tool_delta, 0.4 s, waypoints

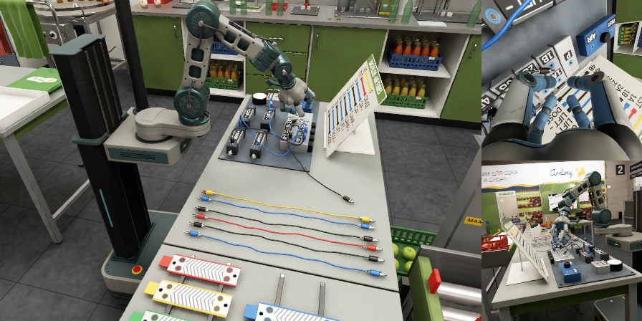R 230 611 1195, 40 82 41, 90 -43 -2, 35, tips 0 -27 158, 27 0 157, 0 27 157, -27 0 157. Base. Camera 1584, 0 59 81, 100 1 0

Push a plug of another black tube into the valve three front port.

R492495492474512514501t500500499i500500500m500500500r500500500 B500500500
